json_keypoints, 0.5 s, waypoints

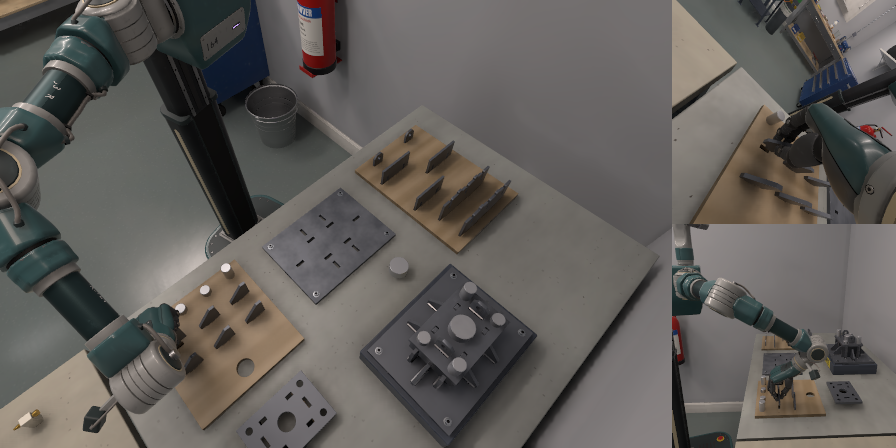R 339 -511 907, -2 21 -98, -97 24 8, 0, tips 15 40 124, 25 54 125, 6 54 126, -10 40 61, -21 39 55. Base. Camera 730 -512 1641, -30 44 -84, 85 53 -2
{"arm": {"points": [342.2, -536.2, 1024.4, 348.9, -513.3, 906.3, 329.6, -508.5, 907.9], "thumb": [15.1, 39.7, 124.4], "index": [25.1, 53.9, 125.2], "middle": [6.0, 54.4, 125.9], "ring": [-9.5, 40.0, 61.0], "little": [-20.7, 39.2, 55.1]}, "base": [0.0, 0.0, 0.000]}

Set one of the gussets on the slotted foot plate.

{"arm": {"points": [378.7, -430.4, 1075.4, 385.3, -407.4, 957.4, 365.9, -402.6, 958.9], "thumb": [20.2, 78.4, 101.7], "index": [19.2, 36.3, 116.3], "middle": [4.1, 33.4, 112.9], "ring": [-9.5, 40.5, 57.5], "little": [-21.0, 40.2, 52.1]}, "base": [-0.1, 0.0, 0.000]}
